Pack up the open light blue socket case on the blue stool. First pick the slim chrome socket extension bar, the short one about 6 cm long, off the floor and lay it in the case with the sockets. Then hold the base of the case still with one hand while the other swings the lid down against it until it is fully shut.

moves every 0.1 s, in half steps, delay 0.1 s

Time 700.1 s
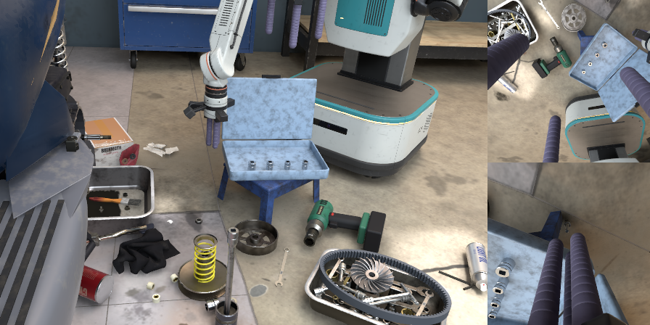C529 R490671587500600500401500515012e517527638 L533571530500600500419500559116e611499591

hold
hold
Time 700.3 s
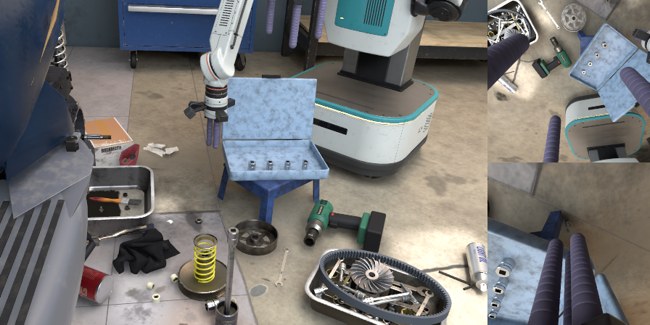C529 R490671587500600500401500515012e517527638 L533571530500600500419500559116e611499591

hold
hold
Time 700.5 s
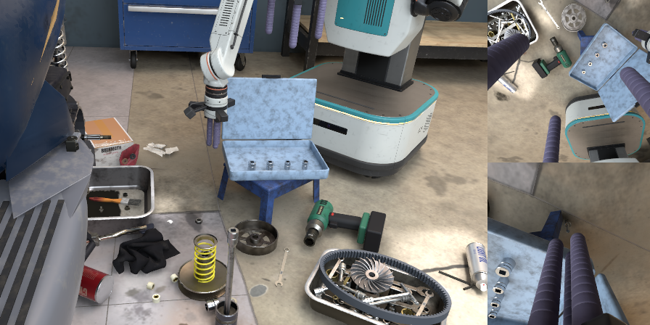C529 R490671587500600500401500515012e517527638 L533571530500600500419500559116e611499591

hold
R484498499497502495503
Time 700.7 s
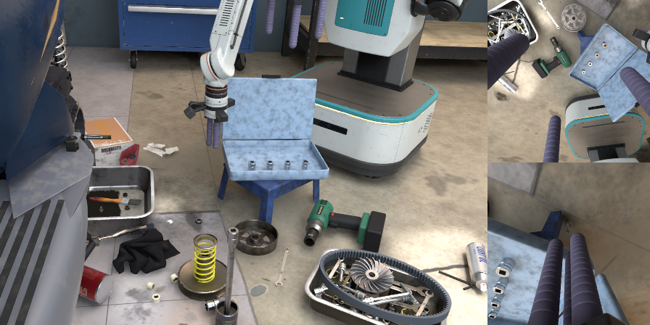C529 R490671587500600500401500515012e517527638 L533571530500600500419500559116e611499591

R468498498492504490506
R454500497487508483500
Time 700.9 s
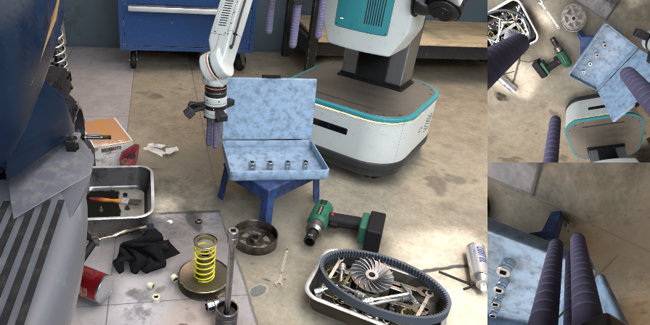C529 R488671587503600498401503516012e512528642 L533571530500600500419500559116e611499591

R444502497482512476507
R444508507481514474500
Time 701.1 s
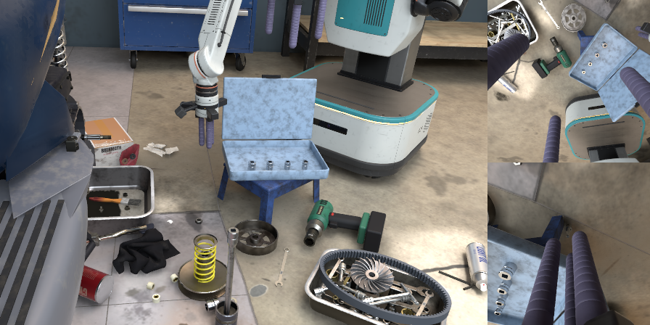C529 R482671586510599493403511519022e502533649 L533571530500600500419500559116e611499591

R452512517480514476505
R468518526478514475500
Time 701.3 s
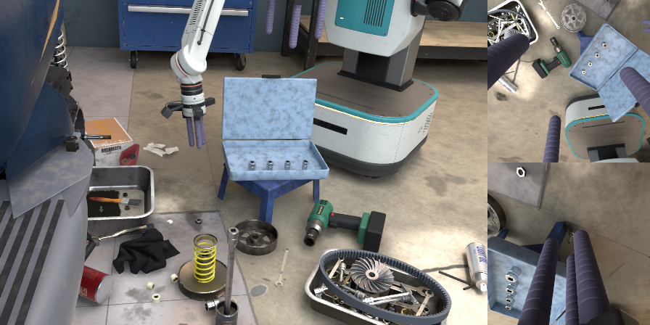C529 R476672588519597485405522524026e493538657 L533571530500600500419500559116e611499591

R485528536478516475504
R502538539478516477500
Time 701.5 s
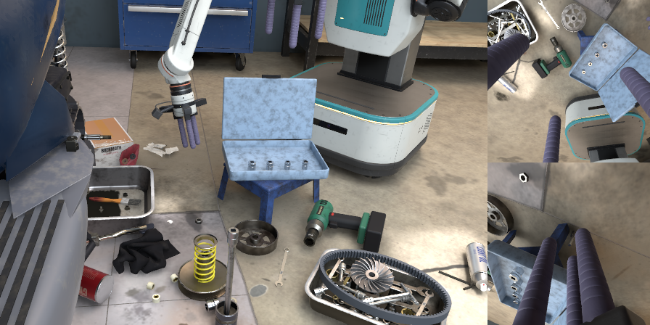C529 R473675591527593476409533526031e486543666 L533571530500600500419500559116e611499591

R515540538478516477504
R522542533478518477500
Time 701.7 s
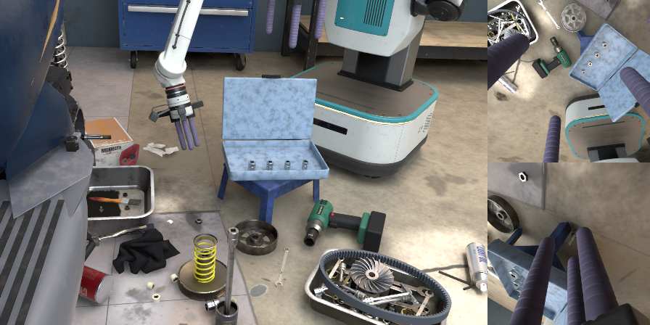C529 R474680595533588467415543529035e480550676 L533571530500600500419500559116e611499591

R529542530478518479500
R531540531475518481500
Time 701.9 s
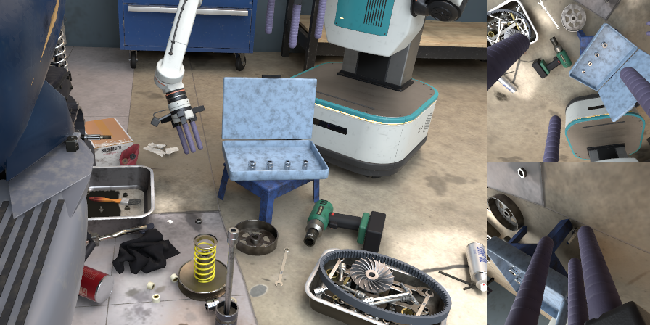C529 R477685599538582457421553531035e477557685 L533571530500600500419500559116e611499591

R533538529475518481500
R537536528475518481500
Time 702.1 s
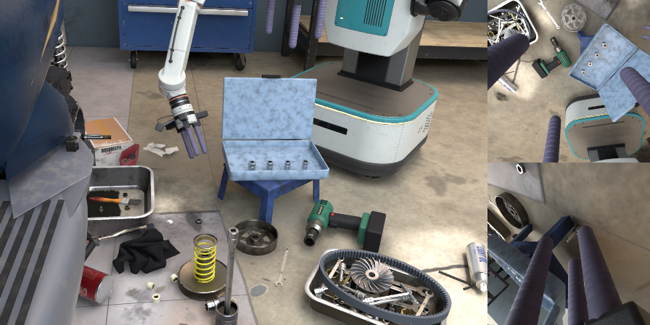C529 R480690602540575447427561531035e475566695 L533571530500600500419500559116e611499591

R540534526475518481503e501576567
R545530521475520483500e506568550
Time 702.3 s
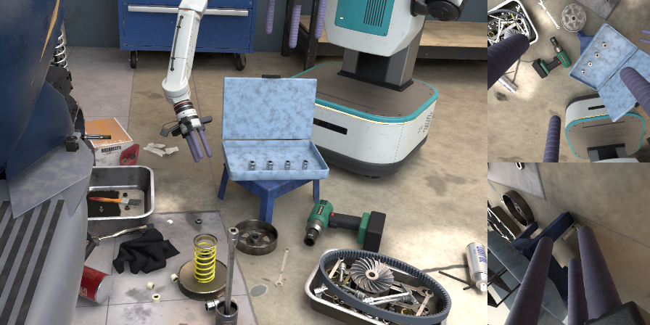C529 R485695606542564436436571529037e474574703 L533571530500600500419500559116e611499591

R549524510473518484500e512568541
R546522493475518485500e516570522
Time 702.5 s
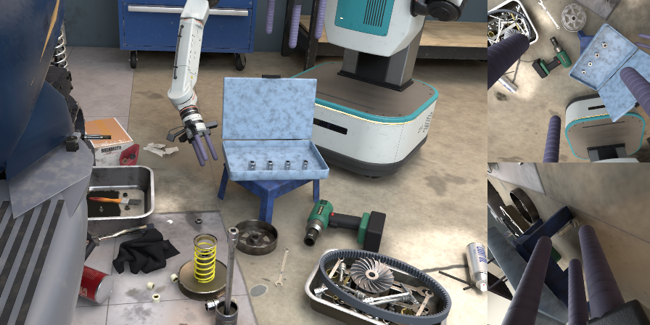C529 R489697607541558429441576528038e476581708 L533571530500600500419500559116e611499590

R541520478476516487500e519568506
R533516470482512490500e520558494
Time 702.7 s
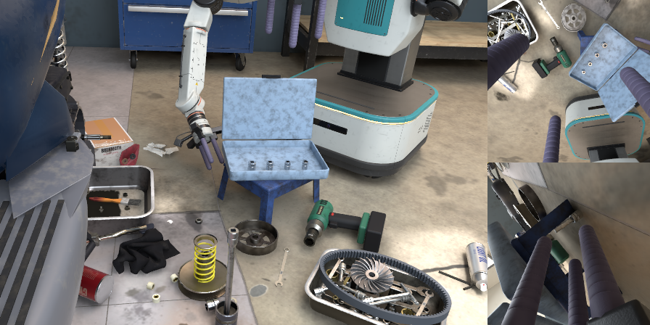C529 R494700605539548422447581524038e478588708 L533571530500600500419500559116e611499590

R522514474489508494500
R514506482495504497500
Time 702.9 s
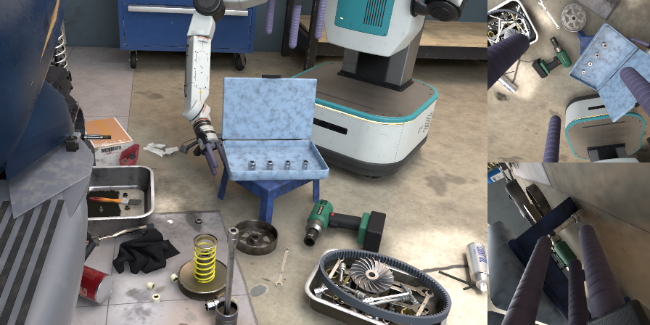C529 R497702602537542417451584521038e479593707 L533571530500600500419500559116e611499590

hold
hold
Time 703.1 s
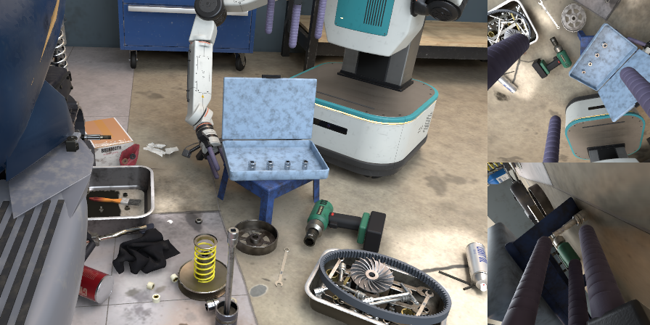C529 R498702601536541416452585520038e480594707 L533571530500600500419500559116e611499590

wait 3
R502498498
hold
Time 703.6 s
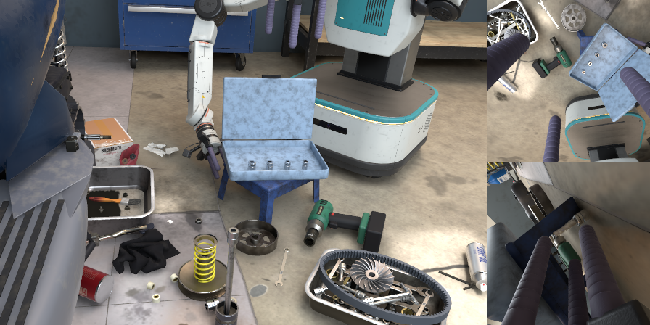C529 R498703601536541416452585520038e480594707 L533571530500600500419500559116e611499590

hold
hold
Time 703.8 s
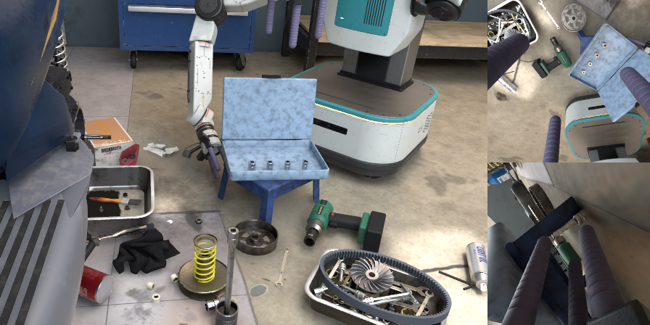C529 R499703601536541416452585520038e480594707 L533571530500600500419500559116e611499590

R507506485
R514516470500500502500
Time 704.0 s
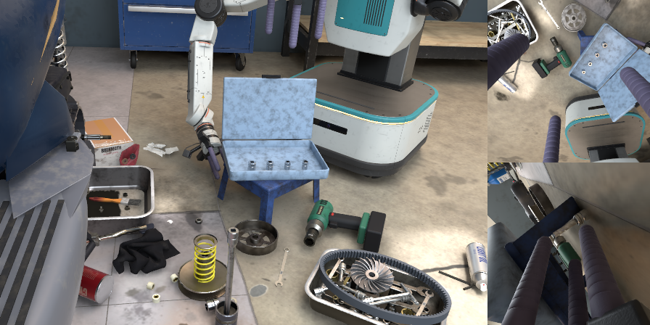C529 R500704598537541416451585520038e480595706 L533571530500600500419500559116e611499590

R515518464
R515516464
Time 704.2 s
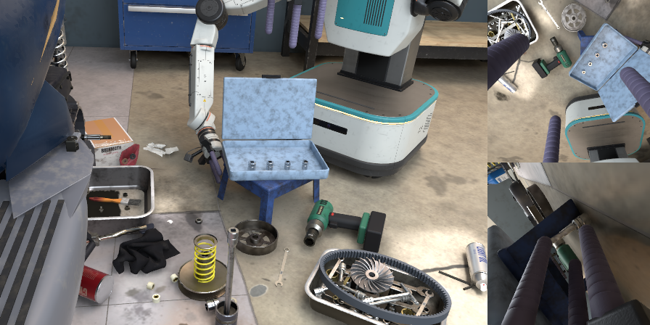C529 R501706595537541416451585520038e482597702 L533571530500600500419500559116e611499590

R512514472
R508508481
